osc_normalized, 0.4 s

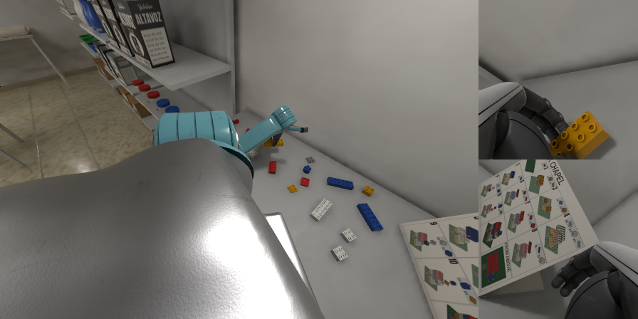R 469 -300 238, 0 0 -100, 96 29 0, 51, tips 15 14 124, 21 80 125, 4 79 125. L 363 588 81, 1 0 -100, -17 -99 0, 25, tips 15 -27 124, 23 -67 125, 6 -68 125. Base. Head 78 49. Camera 91 77 583, 14 65 -75, 98 -21 0

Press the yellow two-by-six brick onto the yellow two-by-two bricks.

[0.000, 0.000, 0.000, 0.000, 0.000, 0.000, -0.07, 0.000, 0.000, 0.000, 0.000, 0.000, 0.000, 0.000, 0.000, 0.000, -0.440, 0.039, -0.003, -0.005, 0.000, -0.439, 0.78, -0.006, 0.013, 0.007, 0.005, -0.006, 0.000, -0.003, -0.006, 0.000, 0.000, 0.000, 0.000, 0.000, 0.000]
